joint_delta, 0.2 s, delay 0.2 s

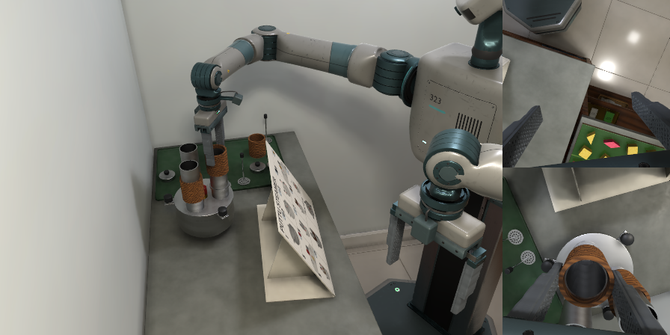R joints 96 74 -92 103 -87 94 -95, 532 -503 269, 0 0 -100, 82 57 0, 68. L joints 114 47 -96 109 -71 96 -118, 547 250 399, 0 0 -100, 0 100 0, 128. Torso joints 754. Base. Camera 1088 548 1050, -44 -69 -58, -82 57 -5

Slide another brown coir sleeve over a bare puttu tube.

R471503455505474428501490 L501500500500501501500500 B500500500
